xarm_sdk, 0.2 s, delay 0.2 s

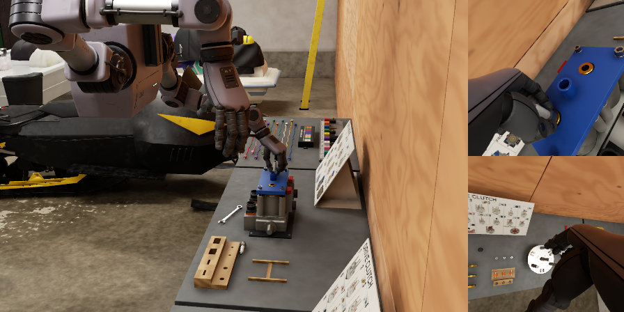R 377 -455 1452, -40 23 -89, 71 -54 -46, 96, tips 15 -12 123, 26 105 124, 5 106 125, -16 106 122, -40 102 103. L 397 522 993, 0 1 -100, -90 44 0, 14, tips 16 -35 124, 22 -66 125, 5 -62 124, -11 -40 62, -27 -38 56. Base. Camera 574 -1444 1753, -16 93 -33, 99 16 -2
right.set_servo_cartesian([376.8, -455.4, 1451.5, -152.7, 2.8, 54.3])
right.set_gripper_position(850)
right.move_thumb(15.1, -12.1, 123.1)
right.move_index(25.9, 105.4, 124.4)
right.move_middle(5.0, 106.3, 125.3)
right.move_ring(-16.1, 106.2, 121.7)
right.move_little(-39.7, 102.0, 103.2)
left.set_servo_cartesian([396.8, 521.8, 993.3, -179.9, 0.4, -115.9])
left.set_gripper_position(121)
left.move_thumb(16.4, -35.4, 123.6)
left.move_index(22.1, -65.8, 125.5)
left.move_middle(5.0, -62.2, 124.3)
left.move_ring(-11.4, -40.3, 62.3)
left.move_little(-27.1, -37.5, 56.3)
base.move(0.0, 0.0, 0.0)

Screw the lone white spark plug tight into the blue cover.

right.set_servo_cartesian([376.6, -456.0, 1451.6, -152.7, 2.8, 54.3])
right.move_thumb(15.0, -12.0, 123.1)
left.set_servo_cartesian([396.3, 518.7, 993.4, -179.9, -0.1, -139.4])
left.set_gripper_position(0)
left.move_thumb(16.8, -38.9, 122.6)
left.move_index(22.2, -62.9, 124.6)
left.move_middle(5.0, -61.1, 124.0)
left.move_ring(-11.4, -40.3, 60.6)
left.move_little(-27.1, -37.5, 54.6)
base.move(0.1, 0.0, 0.0)
